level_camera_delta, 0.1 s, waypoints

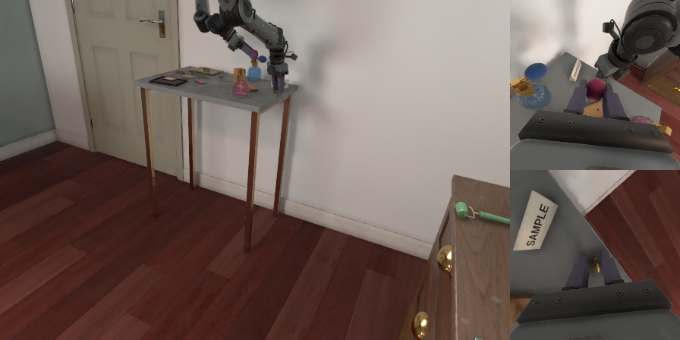R 136 425 1655, 14 98 11, 59 0 -81, 27. L 11 286 1698, 82 58 -2, -3 0 -100, 32. Base. Camera 1245, 3 46 89, 100 -6 0

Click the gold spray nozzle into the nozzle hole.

R500504500500498500500 L499500500499500500491 B500500500
